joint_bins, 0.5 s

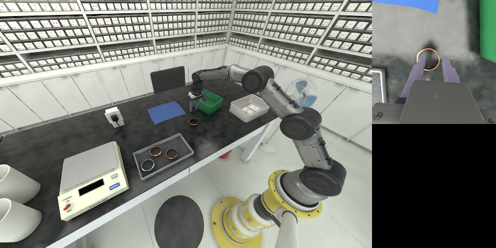R joints -8 46 11 56 -4 58 10, 621 79 910, 19 -3 -98, 0 -100 3, 30. Camera 71 458 1410, 62 -36 -69, -51 -86 0

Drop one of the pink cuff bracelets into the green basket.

119 163 121 103 140 159 131 96
